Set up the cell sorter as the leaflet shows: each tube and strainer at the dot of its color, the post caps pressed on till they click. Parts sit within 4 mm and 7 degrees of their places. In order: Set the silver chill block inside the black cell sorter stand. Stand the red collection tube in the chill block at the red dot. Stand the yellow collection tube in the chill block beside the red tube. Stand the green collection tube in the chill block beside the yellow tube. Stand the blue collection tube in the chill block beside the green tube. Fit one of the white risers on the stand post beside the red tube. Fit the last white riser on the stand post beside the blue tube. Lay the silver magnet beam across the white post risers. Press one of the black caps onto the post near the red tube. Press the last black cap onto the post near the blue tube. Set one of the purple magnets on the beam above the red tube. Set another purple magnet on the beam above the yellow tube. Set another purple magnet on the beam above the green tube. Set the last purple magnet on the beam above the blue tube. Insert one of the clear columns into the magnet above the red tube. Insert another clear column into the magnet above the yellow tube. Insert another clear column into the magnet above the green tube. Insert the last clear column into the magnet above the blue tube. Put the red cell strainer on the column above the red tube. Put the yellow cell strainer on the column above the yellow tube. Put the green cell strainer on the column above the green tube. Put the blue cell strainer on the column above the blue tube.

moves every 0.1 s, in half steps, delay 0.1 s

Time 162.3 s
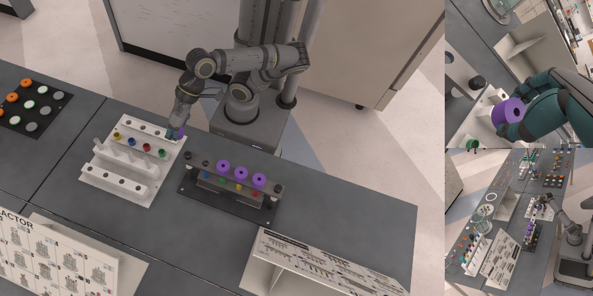C559 R473689371481598508455499411032t513513605i520558606m505558606e556668426

R601504420506484508500e542530496
R590528429505486507500e540530499
R565546447504488505500e535528501
R538550467
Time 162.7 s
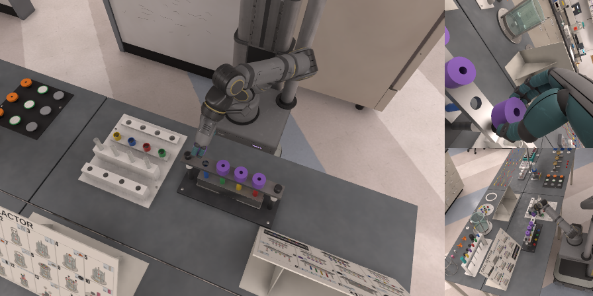C559 R490690358475596510463500407032t513513605i520558606m505558606e563673425

R515540485
hold
hold
R498502501
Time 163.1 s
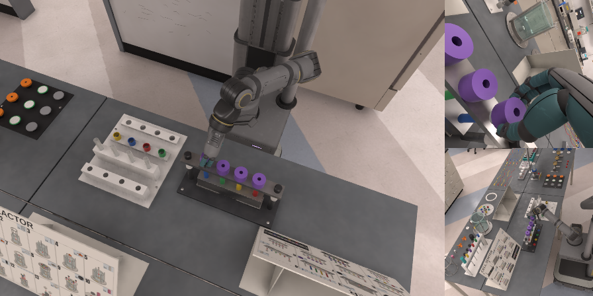C559 R493696355474596510465500406032t513513605i520558606m505558606e566676426

R498500501
hold
R498498501501500502500
R497502499502500506500
R497506497505500511500
